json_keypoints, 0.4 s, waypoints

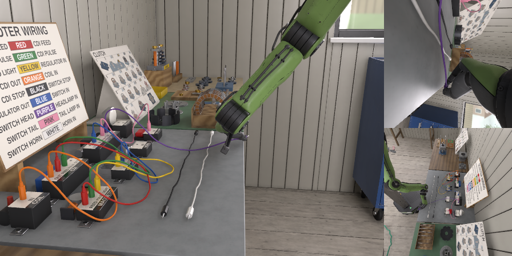R 14 -555 22, -83 -3 -55, -2 -100 8, 0, tips 14 36 124, 16 58 126, 7 44 69, -10 40 61. Base. Camera 810 158 358, -62 -73 -28, -77 64 0
{"arm": {"points": [114.3, -552.2, 88.0, 14.3, -545.3, 21.2, 13.9, -565.3, 22.8], "thumb": [14.4, 36.2, 124.3], "index": [16.3, 58.5, 126.0], "middle": [6.6, 44.0, 68.9], "ring": [-10.0, 40.3, 60.8]}, "base": [0.0, 0.0, 0.000]}

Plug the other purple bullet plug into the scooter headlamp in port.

{"arm": {"points": [117.3, -545.4, 120.2, 14.8, -545.0, 57.1, 15.1, -564.8, 59.6], "thumb": [15.4, 43.4, 122.3], "index": [17.1, 50.1, 123.6], "middle": [6.6, 44.0, 64.9], "ring": [-10.0, 41.3, 57.8]}}
